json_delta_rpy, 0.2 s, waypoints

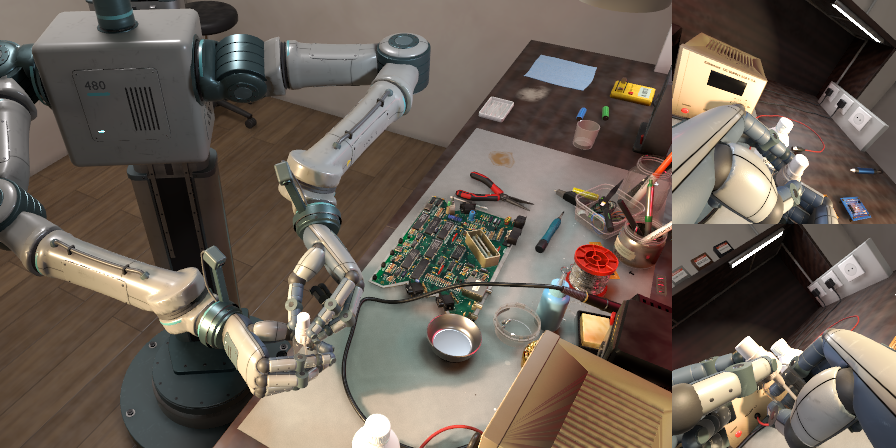R 619 325 106, 4 99 -12, 99 -3 10, 0, tips 16 37 119, 22 56 121, 6 47 119, -8 29 63, -18 31 56. L 605 303 153, 75 -52 -41, -56 -83 1, 15, tips 15 -34 120, 24 -62 123, 9 -65 123, -8 -28 67, -16 -30 58. Camera 1054 306 694, -76 6 -65, 7 100 0

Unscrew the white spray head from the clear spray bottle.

{"right": {"position": {"x": 0.0, "y": -1.0, "z": 0.0}, "rotation": {"roll": 0.1, "pitch": -0.1, "yaw": -0.3}, "thumb": {"thumb_x": 4.3, "thumb_y": 28.3, "thumb_z": -13.7}, "index": {"index_x": -3.4, "index_y": -20.2, "index_z": -8.6}, "middle": {"middle_x": -0.5, "middle_y": -9.0, "middle_z": -5.4}, "ring": {"ring_x": -0.4, "ring_y": -0.2, "ring_z": -0.5}, "little": {"little_x": 0.9, "little_y": 0.1, "little_z": 0.6}}, "left": {"position": {"x": 0.4, "y": 0.9, "z": 0.0}, "rotation": {"roll": 0.0, "pitch": 0.0, "yaw": 2.7}, "grip": 0.00, "thumb": {"thumb_x": 5.1, "thumb_y": -33.0, "thumb_z": -17.8}, "index": {"index_x": -3.2, "index_y": 17.7, "index_z": -5.7}, "middle": {"middle_x": -3.6, "middle_y": 21.1, "middle_z": -10.1}, "ring": {"ring_x": -0.1, "ring_y": -0.1, "ring_z": -2.2}, "little": {"little_x": 0.7, "little_y": -0.7, "little_z": 0.0}}}
